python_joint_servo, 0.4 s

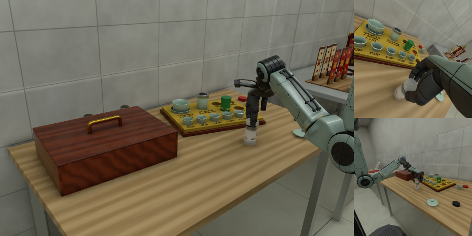R joints 17 -7 124 -21 -85 31, 472 -180 99, 1 -3 -100, 62 -78 3, 38, tips 19 26 149, 31 82 150, 9 84 150, -14 52 67. Torso joints 697. Base. Camera -96 771 555, 66 -64 -40, -69 -72 3
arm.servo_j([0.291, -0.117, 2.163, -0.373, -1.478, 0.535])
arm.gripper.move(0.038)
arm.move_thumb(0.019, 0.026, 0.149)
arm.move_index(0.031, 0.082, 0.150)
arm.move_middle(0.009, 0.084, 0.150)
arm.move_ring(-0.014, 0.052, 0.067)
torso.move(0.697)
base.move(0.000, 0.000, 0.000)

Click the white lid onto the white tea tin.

arm.servo_j([0.273, -0.131, 2.123, -0.403, -1.429, 0.551])
arm.gripper.move(0.023)
arm.move_thumb(0.021, 0.052, 0.142)
arm.move_index(0.029, 0.069, 0.146)
arm.move_middle(0.008, 0.070, 0.145)
